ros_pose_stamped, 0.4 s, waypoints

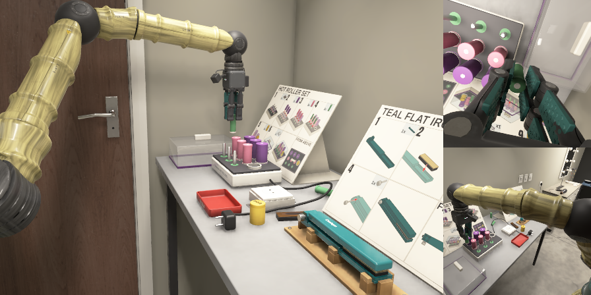R 748 -584 1033, 1 0 -100, 88 47 1, 18. Camera -579 -791 1240, 96 18 -23, 18 -98 1
pose: {position: {x: 0.7481, y: -0.5839, z: 1.0331}, orientation: {x: 0.514, y: 0.857, z: 0.003, w: 0.005}}
gripper: {position: 0.0183}

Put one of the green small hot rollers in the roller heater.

pose: {position: {x: 0.6936, y: -0.5646, z: 1.0229}, orientation: {x: 0.515, y: 0.857, z: 0.001, w: 0.000}}
gripper: {position: 0.0001}
